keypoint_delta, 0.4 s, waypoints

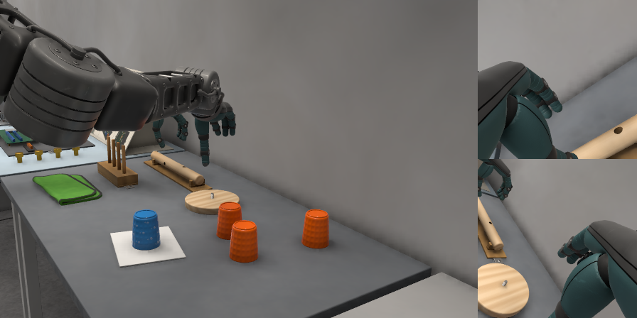R -50 268 1060, 8 94 34, 23 -35 91, 96, tips 15 -12 123, 21 106 124, 4 106 125, -13 107 122. L -189 350 1437, 18 98 12, -81 21 -54, 54, tips 15 -12 124, 21 -81 126, 4 -81 125, -12 -82 122. Base. Camera 1262, 1 27 96, 100 -2 0

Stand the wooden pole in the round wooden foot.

R500501500t500500500i500500500m500500500r500500500 L509582503496502496504501500t500500500i500501500m500501500r500500500 B500500500
